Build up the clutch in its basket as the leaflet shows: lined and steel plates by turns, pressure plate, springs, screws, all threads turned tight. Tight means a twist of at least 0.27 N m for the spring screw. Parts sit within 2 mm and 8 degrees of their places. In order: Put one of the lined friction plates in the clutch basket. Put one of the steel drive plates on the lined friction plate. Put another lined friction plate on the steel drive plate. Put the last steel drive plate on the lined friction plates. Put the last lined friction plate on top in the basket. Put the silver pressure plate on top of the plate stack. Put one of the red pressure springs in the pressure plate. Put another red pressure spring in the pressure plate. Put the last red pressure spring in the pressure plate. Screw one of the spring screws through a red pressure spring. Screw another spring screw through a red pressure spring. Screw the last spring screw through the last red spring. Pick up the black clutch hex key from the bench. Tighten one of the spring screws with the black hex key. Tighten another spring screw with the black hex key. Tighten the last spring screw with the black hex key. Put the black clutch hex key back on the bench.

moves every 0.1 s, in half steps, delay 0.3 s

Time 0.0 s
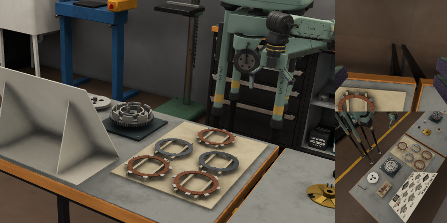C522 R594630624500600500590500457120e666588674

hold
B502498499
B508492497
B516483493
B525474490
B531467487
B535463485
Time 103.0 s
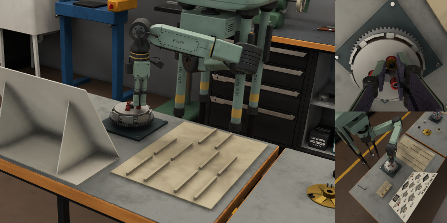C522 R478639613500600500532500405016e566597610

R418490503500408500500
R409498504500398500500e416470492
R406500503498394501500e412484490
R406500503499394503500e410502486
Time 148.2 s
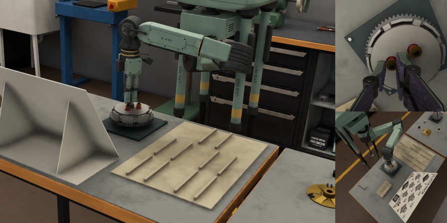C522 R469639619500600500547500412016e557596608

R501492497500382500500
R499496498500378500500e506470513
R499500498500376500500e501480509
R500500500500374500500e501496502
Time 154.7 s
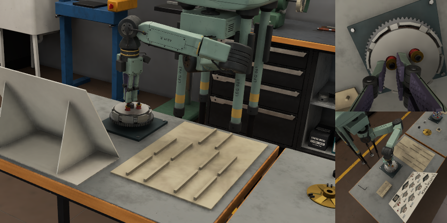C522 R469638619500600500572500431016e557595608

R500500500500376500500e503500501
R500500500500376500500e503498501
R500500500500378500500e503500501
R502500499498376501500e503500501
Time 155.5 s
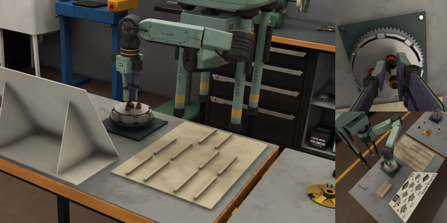C522 R469638618500600500555500583016e559587612

R503500501500378500500e503500501
R501500502500378500500e501498502
R500500500500378500500e500500500
R500500500500374500500e502494503
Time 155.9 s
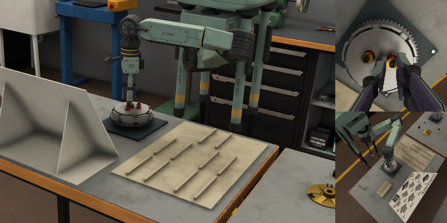C522 R470638618500600500461500592016e559587612

R501500502500378500500e500500500
R501500502500378500500e498508497
R498502501500380500500e499504498
R498504501500378500500e496504498
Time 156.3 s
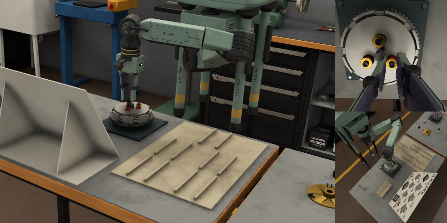C522 R470638618500600500408500540016e559587612

R498506501500376500500e502492503
R500508500500386500484
R500506500500426500500
R500502500500472500500
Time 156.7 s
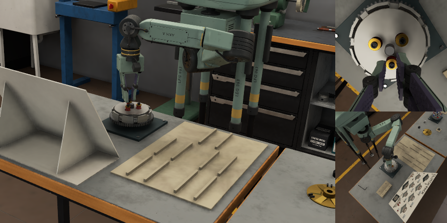C522 R470638618500600500411500455016e559588612

hold
R500500500500500500500
hold
hold
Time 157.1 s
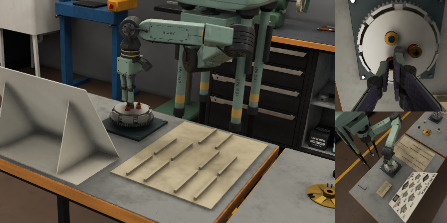C522 R470639619500600500447500415006e560583614

hold
R500500500500548500500
R500500500500596500500e493548476
R500500500500622500500
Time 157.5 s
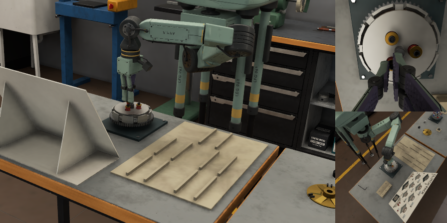C522 R470639619500600500447500415005e560583614

R500500500500622500500
R500500500500622500500
R499500498500620500500e497524490
R499500498502620499500e497514495
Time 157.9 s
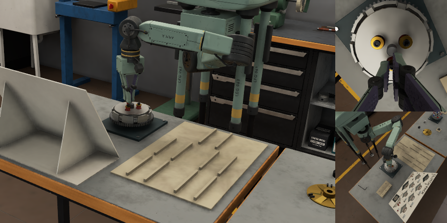C522 R470639619500600500407500464005e559590610

R499500498502624499500e503498501
R500500500500620500500e501496502
R500500500500620500500e503498501
R498500501500620500500e500500500
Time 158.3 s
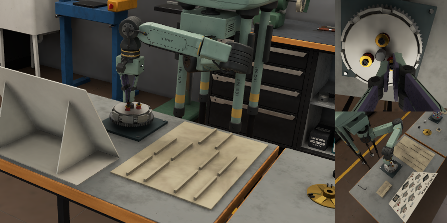C522 R470639618500600500412500547005e558596608

R498500501502622499500e497500499
R498500501502624499500e499502498
R498500501500624500500e499504498
R498500501500624500500e499502498
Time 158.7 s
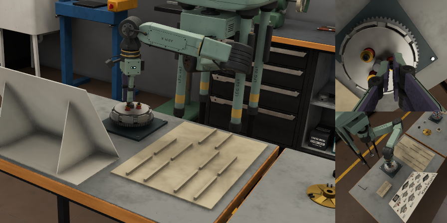C522 R470639618500600500477500597005e558596608

R498500501500620500500e497502499
R499500503500620500500e499492503
R499500503500620500500e500500500
R501500502500622500500e498496501
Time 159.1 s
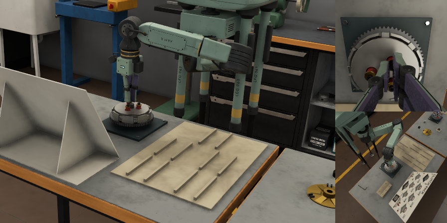C522 R469639618500600500560500580005e557596608

R501500502500624500500e496506498
R501500502500620500500e501496502
R501500502500622500500e499506498
R501500502500622500500e498498501
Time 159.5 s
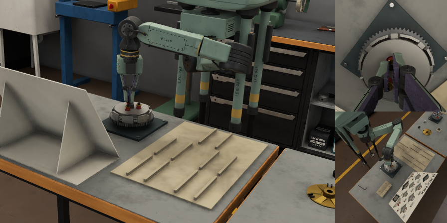C522 R469639618500600500600500496005e557596608

R501498502500616500500e499504498
R501498502500598500500
R500498500500580500500
R500498500500554500500
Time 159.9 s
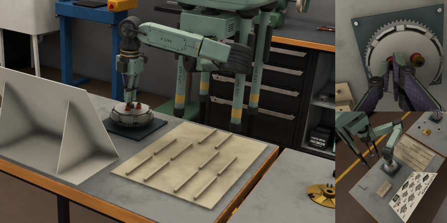C522 R469639619500600500570500429005e557597608

R500498500500534500510
R500498500500516500500
hold
hold
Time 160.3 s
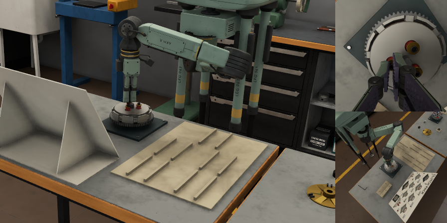C522 R469639619500600500525500403005e556601606

R500502500500500500500
hold
hold
hold
R487484510500478500514
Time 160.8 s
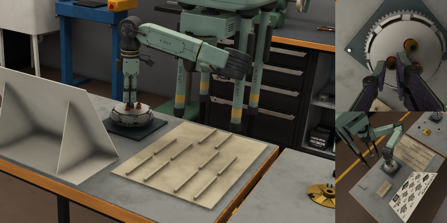C522 R469639619500600500522500403016e556601606

R474470523500454500500
R457472537500426500500e462438511
R446488546500406500500
R439498551500394500500
R438500552500394500500e437464508
